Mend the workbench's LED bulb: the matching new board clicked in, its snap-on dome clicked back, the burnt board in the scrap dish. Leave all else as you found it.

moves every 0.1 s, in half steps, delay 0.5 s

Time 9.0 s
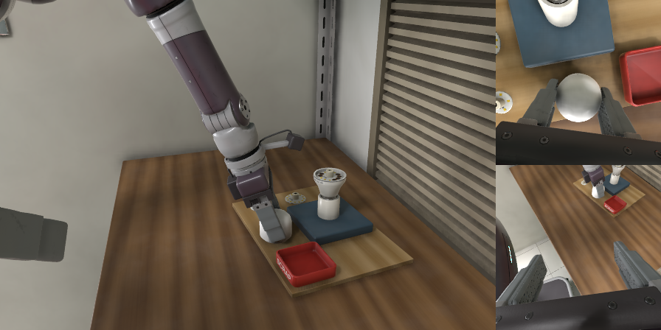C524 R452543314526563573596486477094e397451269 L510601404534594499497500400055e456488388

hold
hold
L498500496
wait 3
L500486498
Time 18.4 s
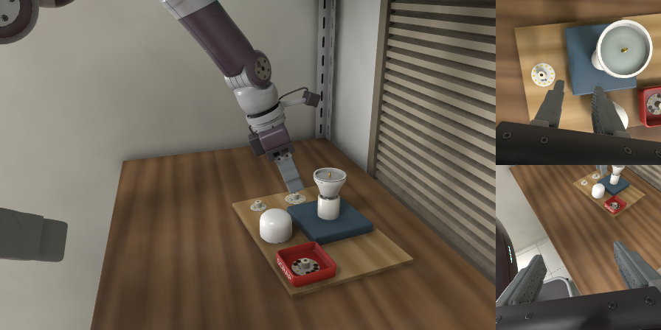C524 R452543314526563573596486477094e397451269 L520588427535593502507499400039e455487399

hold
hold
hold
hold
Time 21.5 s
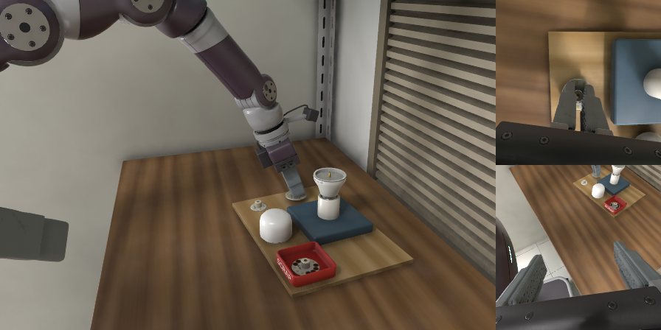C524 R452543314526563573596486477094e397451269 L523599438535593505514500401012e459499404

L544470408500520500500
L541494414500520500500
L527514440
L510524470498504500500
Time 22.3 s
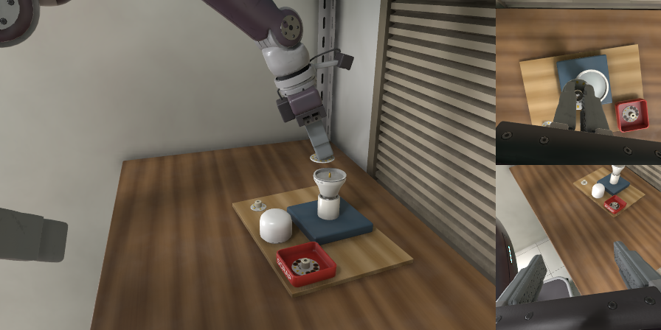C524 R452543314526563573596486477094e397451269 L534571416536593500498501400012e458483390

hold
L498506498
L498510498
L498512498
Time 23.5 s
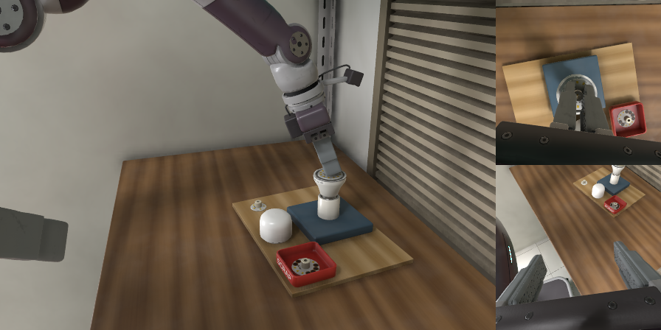C524 R452543314526563573596486477094e397451269 L536577413536593499496500400012e460486389

L498512496
L498516496
L498522496
L498526496
L498530496
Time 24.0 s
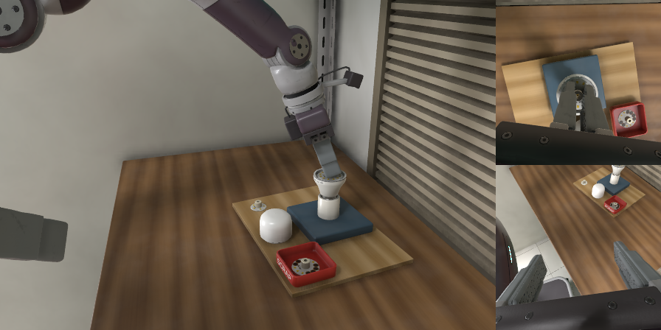C524 R452543314526563573596486477094e397451269 L536578413536593499496500400012e461487389

L498534496
L502504498500500500500
L500502498500500502500
hold
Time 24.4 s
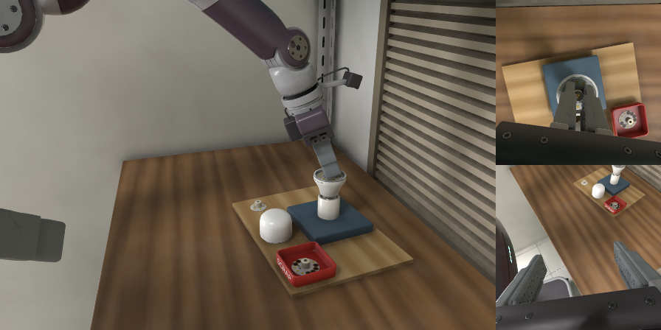C524 R451542314527562573596486477094e397451269 L536578413537593499496500400012e461487390

hold
hold
hold
L498500496500500502500
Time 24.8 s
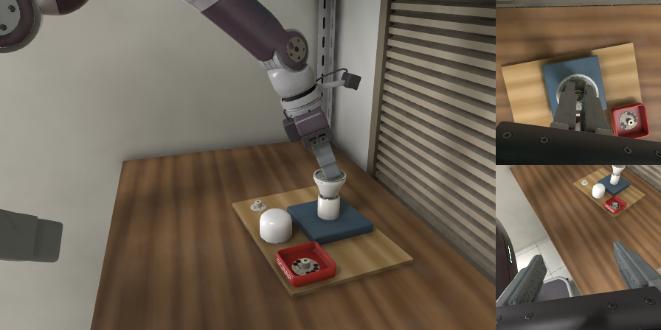C524 R451543314527562573596486477094e397451269 L536578413538593499496500400012e461487390

L498496496
hold
hold
hold
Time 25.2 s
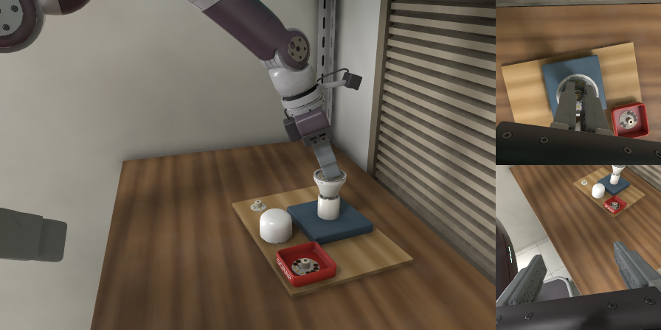C524 R451542314526563573596486477094e397451269 L536578413537593499496500400012e461487390

L498498496500500500510
L498500496
hold
hold
hold
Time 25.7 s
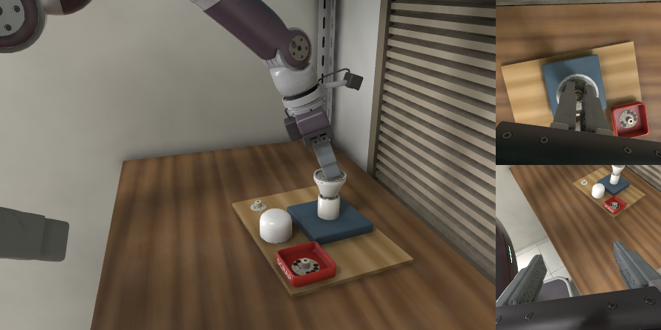C524 R452543314526563573596487477094e397451269 L536578413536593499496500400012e461487389

hold
hold
hold
L498486496
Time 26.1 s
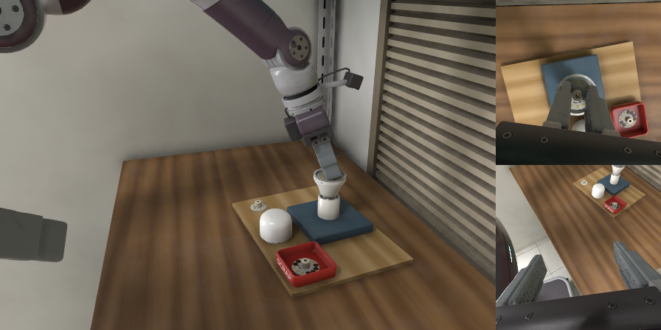C524 R451542314526563573596486477094e397451269 L536578413536593498496500400022e461487389

L496474497
L485476494
L468490490
L445506483
L426518477500498502524
L412528471
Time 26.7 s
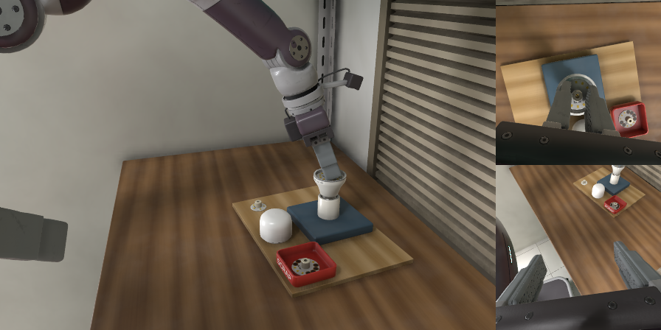C524 R452543314526563573596486477094e397451269 L536578413536593498496500400022e460487389

L405532470500500502534
L412538473
L426540477501500504516
L451538482
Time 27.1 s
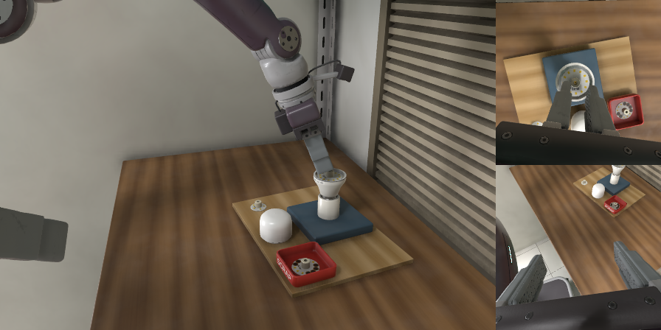C524 R452543314526563573596487477094e397451269 L530575411536593499496500400022e457481388

L474530489
L489520493
hold
hold
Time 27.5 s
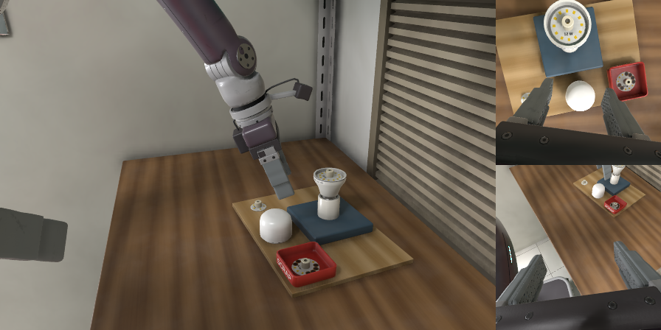C524 R451543314526563573596486477094e397451269 L512581406536593499496500400068e450475387

hold
L506516497500500500490
L512532498500500500487
L518548498
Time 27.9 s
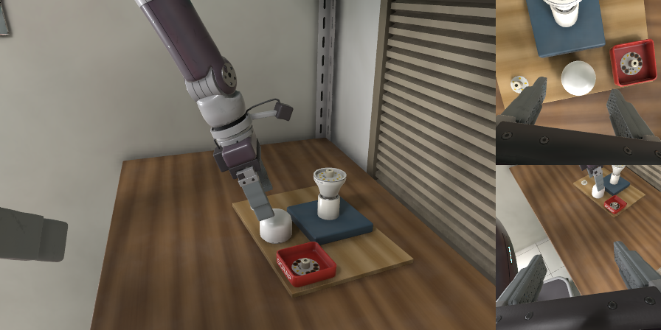C524 R452543314526563573596486477094e397451269 L505588404534594499497500400084e449476387

L520552497
L516546496
L510532497
L504516498
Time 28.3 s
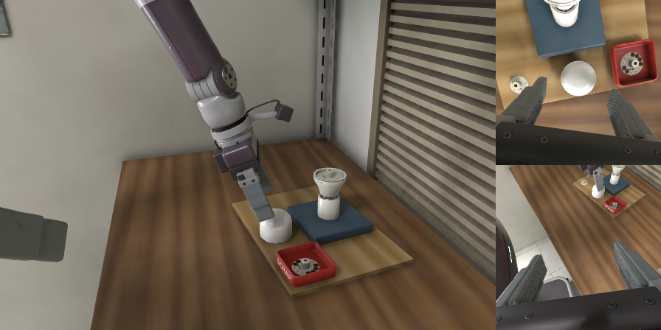C524 R451542314526563573596486477094e397451269 L506589404534594499497500400084e450477387

hold
hold
hold
hold
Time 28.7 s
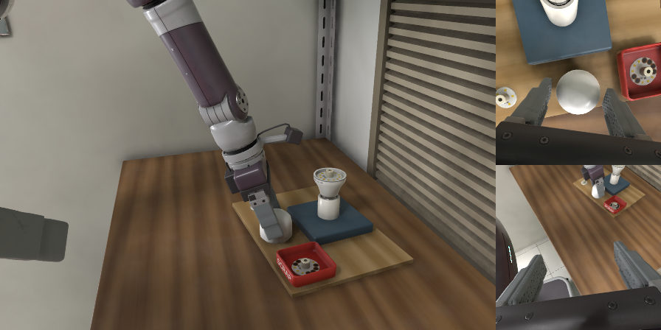C524 R452543314526563573596486477094e397451269 L510599404534594499497500400071e456486388

L498500498500500500480
hold
hold
hold
hold
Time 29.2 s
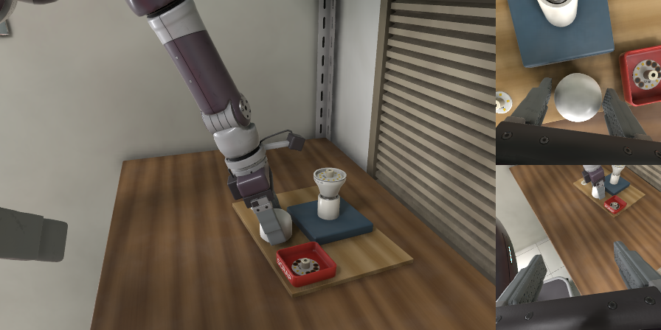C524 R452543314526563573596486477094e397451269 L510601404534594499497500400071e456488388

L500500498500500500494
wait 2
L498482498
L500460498
L504430498
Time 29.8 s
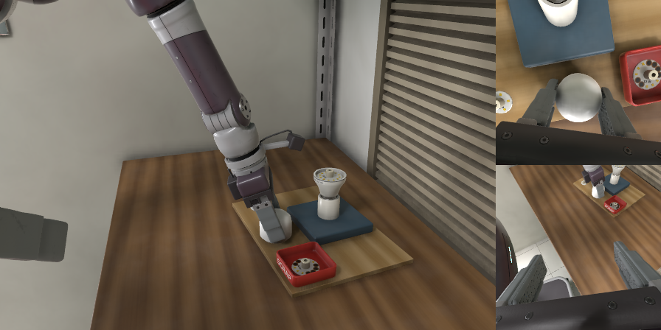C524 R452543314526563573596486477094e397451269 L510601404534594499497500400056e456488389

L508412499500500500500
L519398506
L534398510500500500500
L559414519
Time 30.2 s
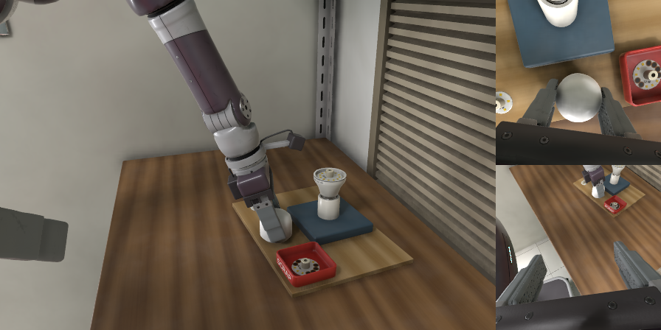C524 R452543314526563573596486477094e397451269 L510600404534594499496500400055e456487388

L580438526
R499502496 L589468531
L584492529
L557512519
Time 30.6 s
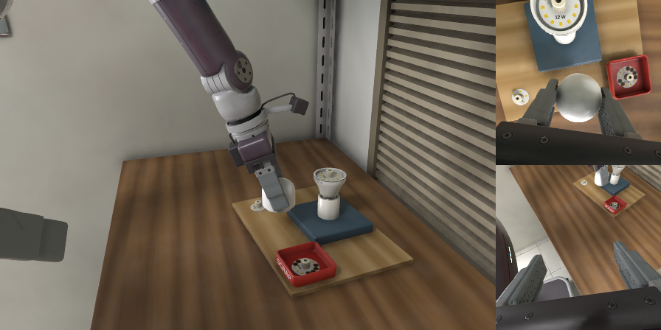C524 R451543314526563573596486477094e397451269 L513580405535594499497500400055e450473386

L527522507
L508516499
hold
L498502496
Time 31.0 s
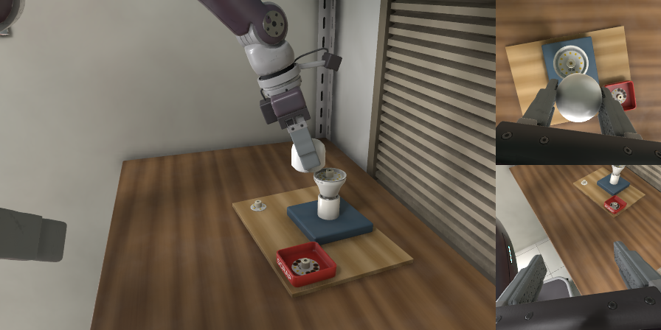C524 R451542314527563573596486477094e397451269 L527569410533594499497500400055e454477387

hold
hold
hold
L498508496
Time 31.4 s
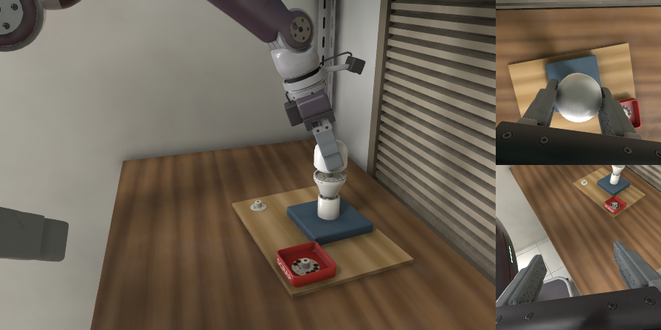C524 R451543314526563573596486477094e396451269 L535572413534594499497500400055e459484389

L496516497
L498520496
L498518498
hold
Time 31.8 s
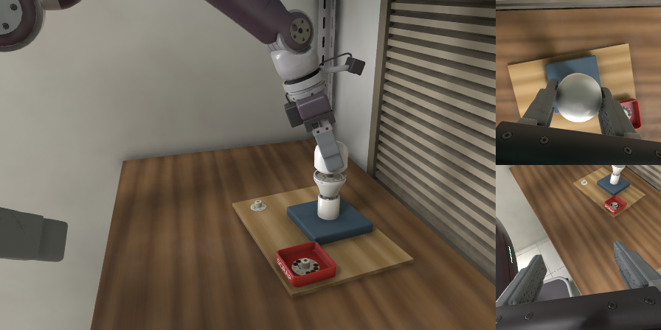C524 R452543314526563573596486477094e397451269 L536572413534594499497500400055e459484389

hold
L498500496
hold
L498500496500500500512
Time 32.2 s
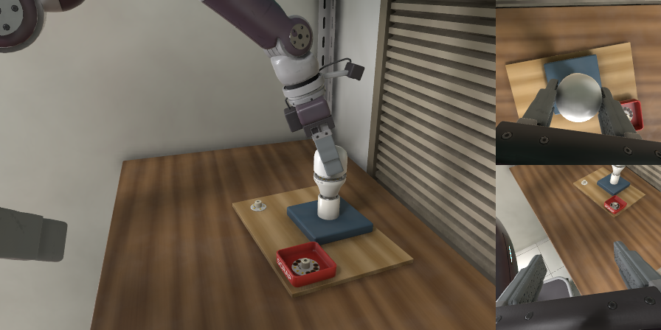C524 R451543314526563573596486477094e397451269 L535575413534594499497500400055e460485389

hold
hold
hold
hold
L498494498
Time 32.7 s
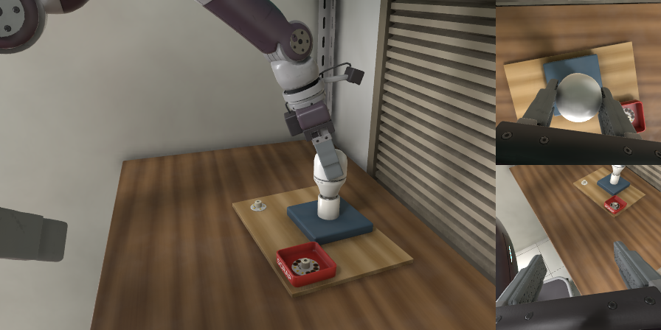C524 R451543314526563573596486477094e397451269 L535576413534594499497500400055e460486389

L498486498
L500474498
L499464496
L502458498
L504460498500500500492
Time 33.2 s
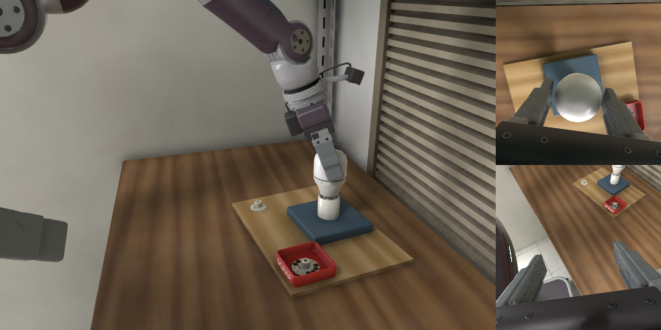C524 R451543314526563573596486477094e397451269 L535576413534594499497500400067e460486389

L506474497
L506486497500500500460
L504498498500500500465
L502502498500500500471
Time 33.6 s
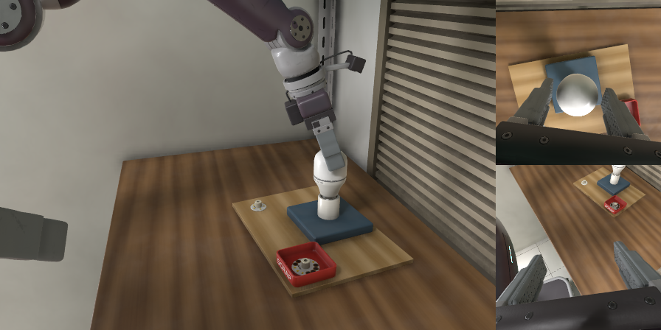C524 R451543314526563573596486477094e397451269 L536570413534594499497500400067e459484389

L498506496
L498506496
L498506496
hold
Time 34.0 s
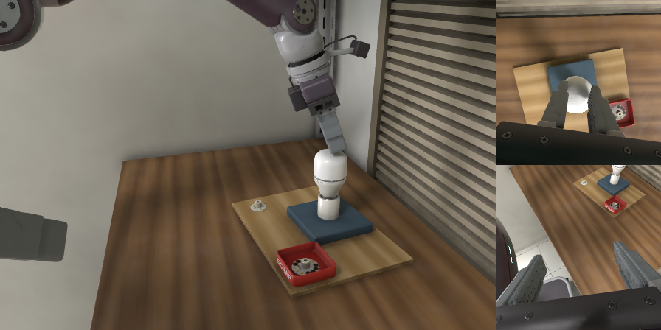C524 R451543314526563573596486477094e397451269 L537565413534594499496500400024e458482388

hold
hold
L498502498
L498506498
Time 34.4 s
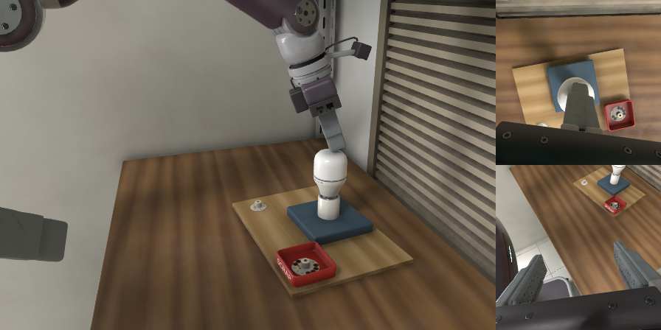C524 R451543314526563573596486477094e397451269 L537566413534594498496500400000e459483388

L498510496
L496512497
L496516497
L496522497
L496526497
L496530497
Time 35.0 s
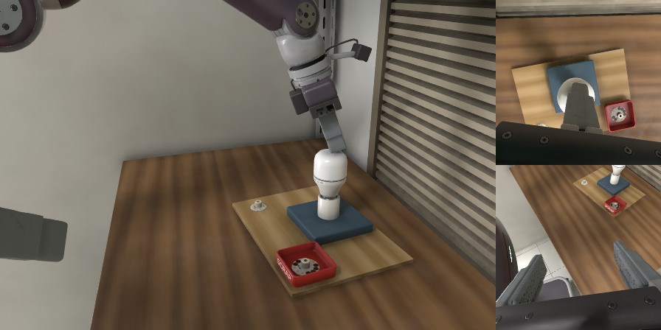C524 R451543314526563573596486477094e397451269 L538567413534594498496500400000e459483388

L498536496
L498538496
L500504498500500500500
L500504498500500502500
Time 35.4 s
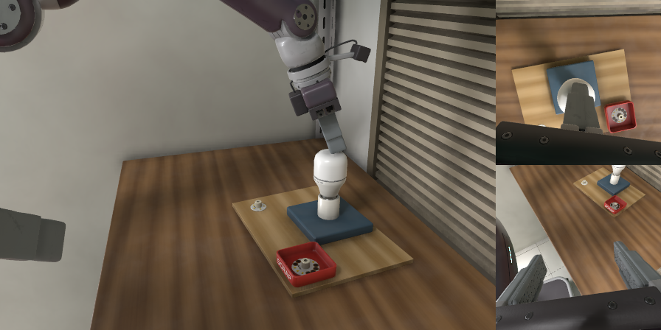C524 R451542314527562573596486477094e397451269 L538567413535594499497500400000e459484388

L500504498
hold
hold
hold
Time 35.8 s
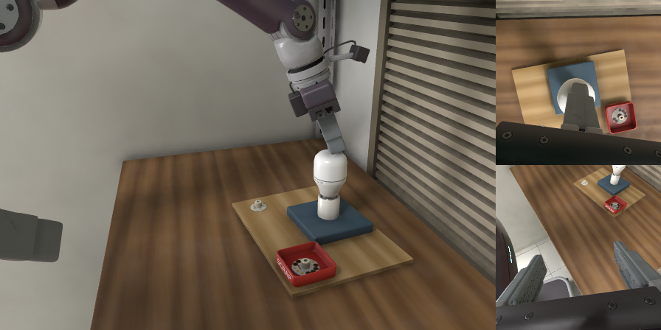C524 R451542314527562573596486477094e397451269 L538567413536593499497500400000e460484389

L495500495500500502500
L495496495
L498494496
hold
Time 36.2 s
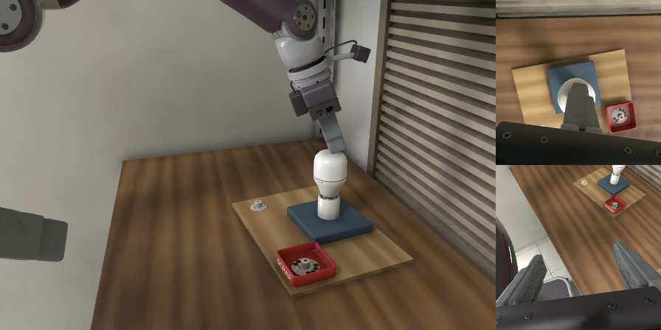C524 R451543314526563573596486477094e397451269 L538567413535594499497500400000e459484388

hold
hold
L492490497500500500529
L486476498500500500540
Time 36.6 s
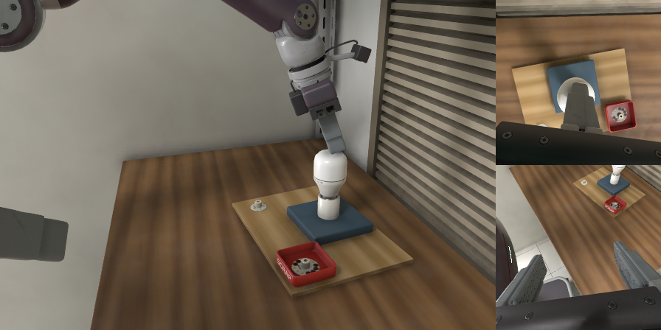C524 R452543314526563573596487477094e397451269 L538567413534594499497500400000e459483388

L471460498500500500540
L459452497500500500540
L451452498500500500539
L447462499500500500515
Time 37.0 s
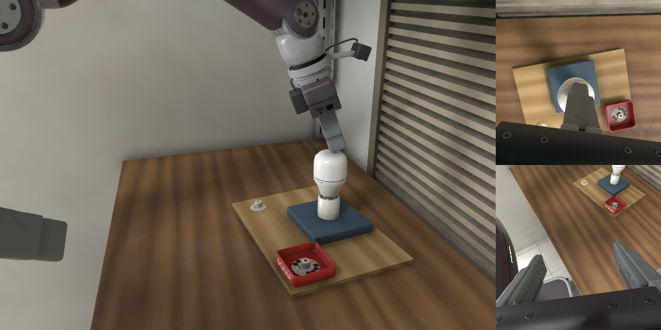C524 R451543314526563573596486477094e396451269 L537566413534594499497500400000e459483388

L458474499
L469484498
L484494498
hold
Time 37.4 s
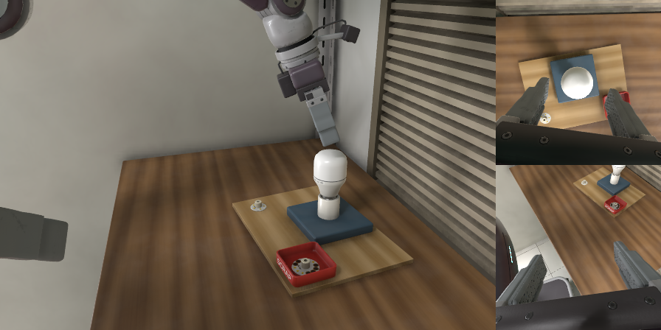C524 R451543314526563573596486477094e397451269 L531558413535594499497500400088e454476387

hold
hold
hold
hold
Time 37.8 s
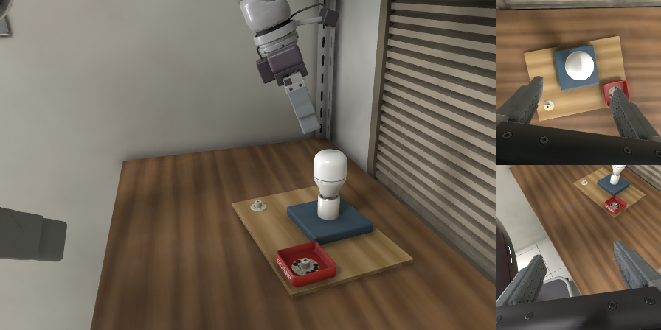C524 R451542314526563573596486477094e397451269 L524553413535594499497500400094e447469386

L498500496
hold
hold
hold
